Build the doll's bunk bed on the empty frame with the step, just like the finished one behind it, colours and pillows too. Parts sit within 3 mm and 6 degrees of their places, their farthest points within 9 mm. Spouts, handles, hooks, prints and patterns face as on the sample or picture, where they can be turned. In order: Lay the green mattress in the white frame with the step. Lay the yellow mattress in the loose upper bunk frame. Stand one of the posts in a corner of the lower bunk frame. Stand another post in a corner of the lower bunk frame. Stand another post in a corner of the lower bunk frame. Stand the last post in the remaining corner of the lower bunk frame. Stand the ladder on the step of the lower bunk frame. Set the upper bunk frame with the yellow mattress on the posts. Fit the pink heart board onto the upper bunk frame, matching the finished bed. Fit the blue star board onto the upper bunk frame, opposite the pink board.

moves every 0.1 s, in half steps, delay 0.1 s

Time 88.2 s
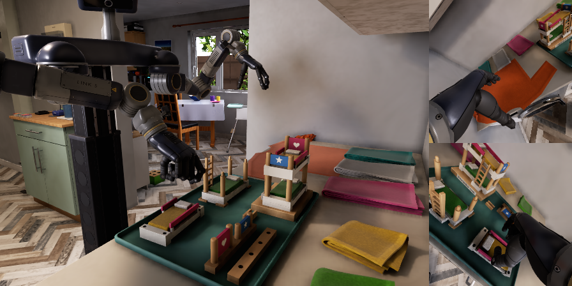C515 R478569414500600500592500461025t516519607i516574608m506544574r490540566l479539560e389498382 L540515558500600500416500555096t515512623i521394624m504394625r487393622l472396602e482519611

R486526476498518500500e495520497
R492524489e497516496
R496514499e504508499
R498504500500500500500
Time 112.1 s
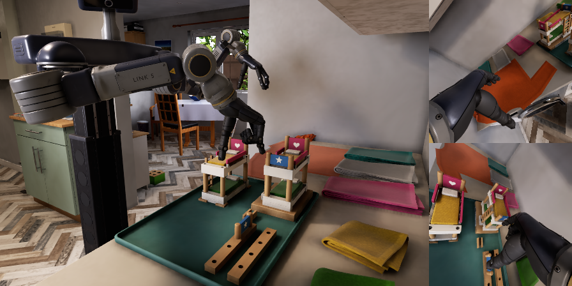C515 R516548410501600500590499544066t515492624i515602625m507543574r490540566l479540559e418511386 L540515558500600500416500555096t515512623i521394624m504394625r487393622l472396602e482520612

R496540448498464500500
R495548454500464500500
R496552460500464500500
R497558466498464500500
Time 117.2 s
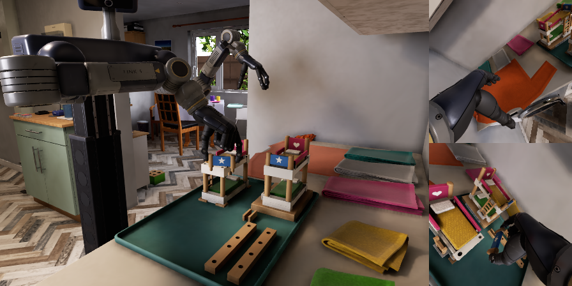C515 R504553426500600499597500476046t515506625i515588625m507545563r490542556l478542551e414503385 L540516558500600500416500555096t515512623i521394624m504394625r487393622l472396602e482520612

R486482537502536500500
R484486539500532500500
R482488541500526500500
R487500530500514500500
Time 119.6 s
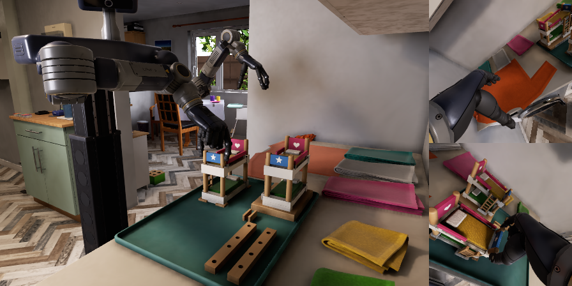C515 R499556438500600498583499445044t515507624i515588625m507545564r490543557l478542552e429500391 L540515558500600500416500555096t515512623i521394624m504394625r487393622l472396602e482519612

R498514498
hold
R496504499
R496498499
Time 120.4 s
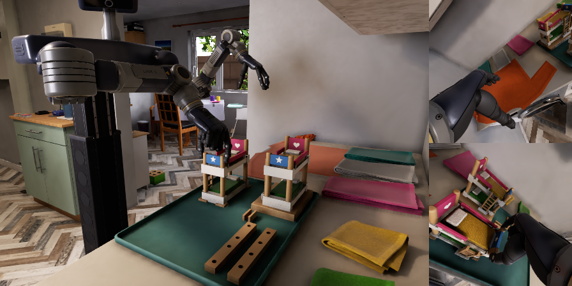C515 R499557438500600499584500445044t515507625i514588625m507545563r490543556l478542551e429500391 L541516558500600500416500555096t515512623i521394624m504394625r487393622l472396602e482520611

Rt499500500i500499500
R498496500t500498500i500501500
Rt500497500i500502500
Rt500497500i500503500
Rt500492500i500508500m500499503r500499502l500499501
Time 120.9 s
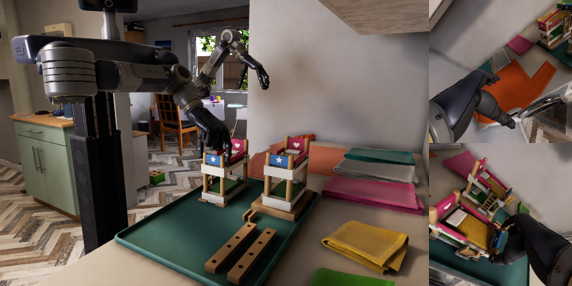C515 R499557438500600498584499445049t515504625i514590625m507545563r490543556l478542551e429500391 L541515558500600500416500555096t515512623i521394624m504394625r487393622l472396602e482519612

R496488499t500488499i500511499m500499507r500500504l501497503e496488499
R494472499i501508499m500498507r500499504l500499504
R482450503t500495500i501504500m500500506r500499503l500499503
R464434506m500500504r500497504l500501504
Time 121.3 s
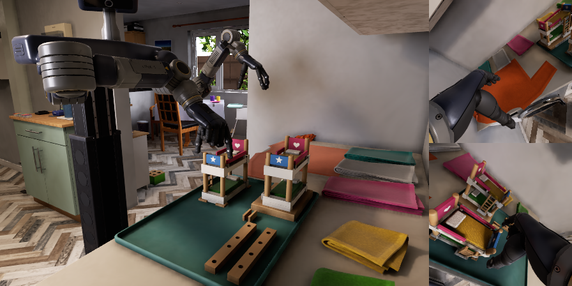C515 R498552438500600498584499445065t515493624i514601625m507543570r490542560l478540554e428498391 L541515558500600500416500555096t515512623i521394624m504394625r487393622l472396602e482520612

R440432507502500500500m500500503r500498504l501499504e464462492
R419438511l501499504e454464489
R407446513r500500502e457486487
R405454513e467508485
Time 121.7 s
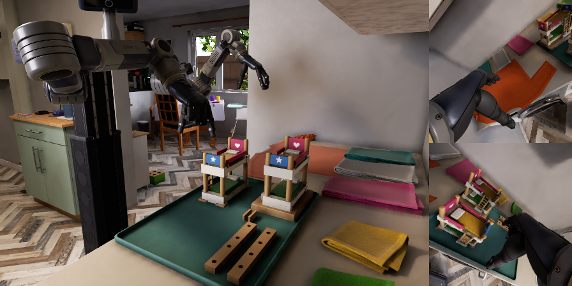C515 R484538440500600499583499445066t515492624i515602625m507543574r490540565l479539559e421490389 L540516558500600500416500555096t515512623i521394624m504394625r487393622l472396602e482520612

R411464512m500500501e474510488
R421474513e484514490
R443488509
R466502505
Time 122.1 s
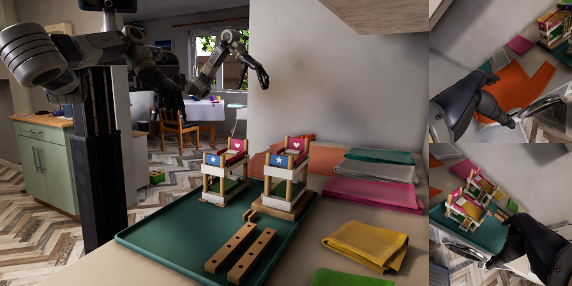C515 R466531443501600499584499445066t515492624i515602625m507543574r490540565l479539560e415492387 L540515558500600500416500555096t515512623i521394624m504394625r487393622l472396602e482520611

R484506503
hold
hold
hold
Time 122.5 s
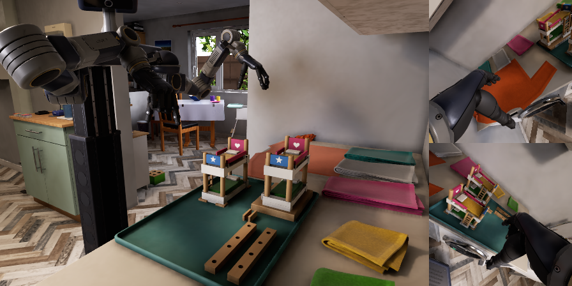C515 R464532443500600499584500445066t515492624i515602625m507543574r490540565l479539560e414493386 L540515558500600500416500555096t515512623i521394624m504394625r487393622l472396602e482520611

hold
hold
hold
hold
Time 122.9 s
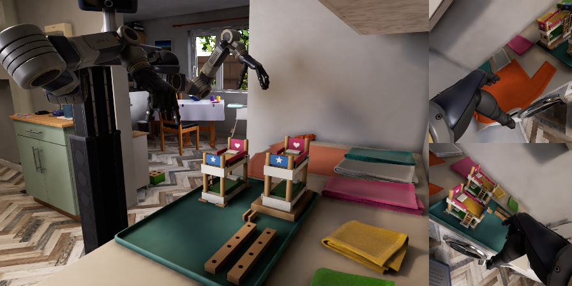C515 R464532443500600499584500445066t515492624i515602625m507543574r490540565l479539560e414493386 L540515558500600500416500555096t515512623i521394624m504394625r487393622l472396602e482520611

hold
hold
hold
hold
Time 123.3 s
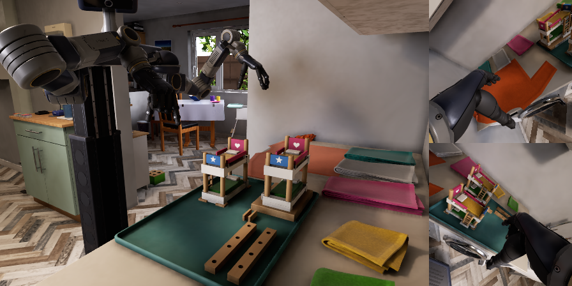C515 R464532443500600499584500445066t515492624i515602625m507543574r490540565l479539560e414493386 L540515558500600500416500555096t515512623i521394624m504394625r487393622l472396602e482520611

done
